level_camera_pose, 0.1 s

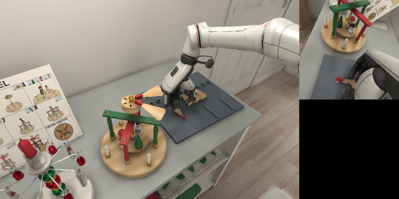R 148 575 574, 36 93 -10, -92 34 -19, 3, tips 25 49 154, 26 85 157, 9 61 105, -14 57 94, -30 56 84. Base. Camera 644, 1 68 73, 100 -1 0
R537644394536593490408534481003t500500500i500500500m500500500r500500500l500500500 B500500500

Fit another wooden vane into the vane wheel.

R537644391546589494415542469003i500500499l500500499
